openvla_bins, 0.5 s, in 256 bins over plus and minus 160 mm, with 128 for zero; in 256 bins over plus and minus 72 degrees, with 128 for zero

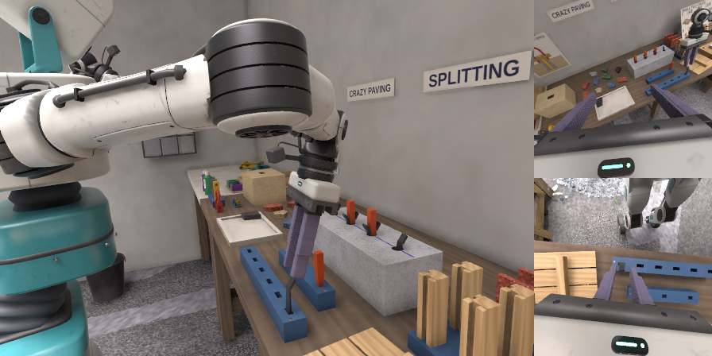R 51 161 589, -20 97 12, -24 -17 95, 32. L -317 -198 963, 85 52 13, 0 24 -97, 128. Base. Camera 399, -7 -98 -19

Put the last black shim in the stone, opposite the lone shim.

127 145 130 127 124 126 64 128 128 128 128 128 128 255 128 128 128
